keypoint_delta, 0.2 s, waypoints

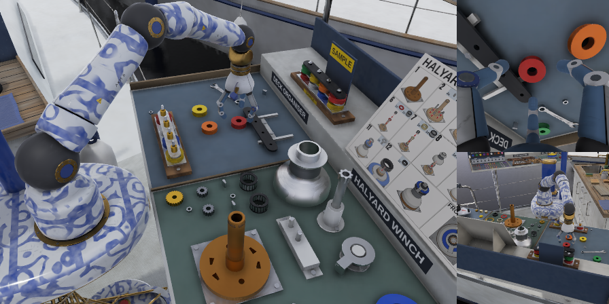R 40 666 956, 0 100 0, -73 0 68, 81, tips 0 -49 147, 42 24 147, -42 25 147. Base. Camera 1577, 1 66 75, 100 -1 0

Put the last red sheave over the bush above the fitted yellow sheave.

R501506500497499505504499499t500502500i498499500m502499500 B500500500
